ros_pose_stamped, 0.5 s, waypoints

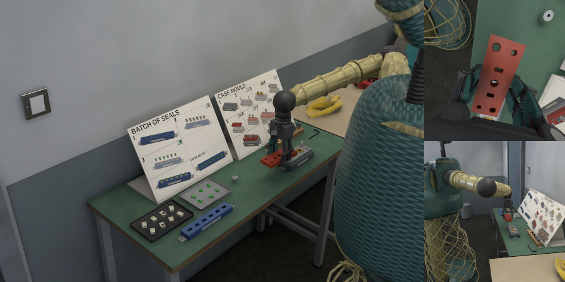R 442 -433 104, 1 0 -100, 88 -48 0, 58. Base. Camera 172 1103 1058, 29 -81 -50, -94 -34 0
pose: {position: {x: 0.4416, y: -0.4326, z: 0.1043}, orientation: {x: 0.861, y: 0.509, z: 0.003, w: 0.000}}
gripper: {position: 0.0578}
base: {forward: 0.0000, left: 0.0000, turn_left: 0.000}

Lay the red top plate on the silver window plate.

pose: {position: {x: 0.4065, y: -0.5391, z: 0.1014}, orientation: {x: 0.844, y: 0.537, z: 0.002, w: 0.002}}
gripper: {position: 0.0480}
